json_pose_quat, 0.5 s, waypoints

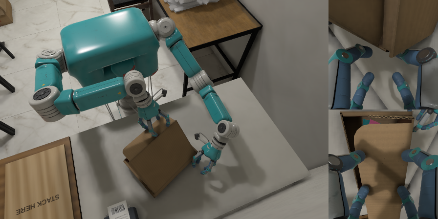R 492 51 226, 39 14 -91, 84 -45 29, 71, tips 0 -42 123, 43 0 123, 0 42 123, -43 0 123. L 677 174 50, 30 -64 -71, -85 16 -50, 47, tips 0 30 123, 30 0 124, 0 -30 123, -30 0 123. Base. Camera 811 -25 944, -46 16 -88, 39 92 -3
{"right": {"position": [0.492, 0.051, 0.226], "rotation": [0.045, 0.826, 0.522, 0.207], "gripper": 0.071, "thumb": [0.000, -0.042, 0.123], "index": [0.043, 0.000, 0.123], "middle": [0.000, 0.042, 0.123], "ring": [-0.043, 0.000, 0.123]}, "left": {"position": [0.677, 0.174, 0.050], "rotation": [0.064, 0.530, -0.758, 0.375], "gripper": 0.047, "thumb": [0.000, 0.030, 0.123], "index": [0.030, 0.000, 0.124], "middle": [0.000, -0.030, 0.123], "ring": [-0.030, 0.000, 0.123]}, "base": [0.000, 0.000, 0.000]}

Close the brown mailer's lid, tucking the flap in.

{"right": {"position": [0.493, 0.051, 0.226], "middle": [0.000, 0.043, 0.123]}, "left": {"position": [0.683, 0.179, 0.062], "rotation": [0.065, 0.530, -0.758, 0.375], "index": [0.030, 0.000, 0.123], "middle": [0.000, -0.030, 0.122], "ring": [-0.030, 0.000, 0.124]}}
